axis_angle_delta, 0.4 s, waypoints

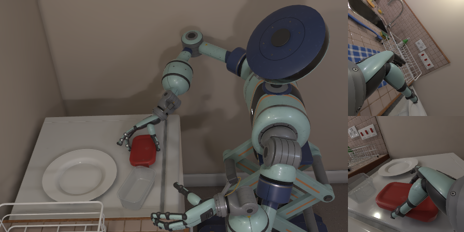R 529 -2 27, 7 73 -68, 99 0 10, 96, tips 24 -14 121, 21 130 107, 3 94 124, -17 141 102. L 412 436 236, 86 -51 -5, -51 -86 11, 96, tips 15 12 123, 21 -106 124, 4 -106 125, -13 -107 122. Camera 329 1273 1227, 4 -77 -63, -100 -1 -5

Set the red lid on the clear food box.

right position: 0.3 4.1 7.0; rotation: -0.10 0.26 -0.96 5.8; gripper: 9.5; thumb: -0.1 0.8 0.3; index: 0.0 0.1 0.0; middle: 0.1 -1.2 -0.1; ring: 0.0 0.0 0.0
left position: 0.0 0.1 0.0; rotation: 0.58 -0.79 0.19 0.1
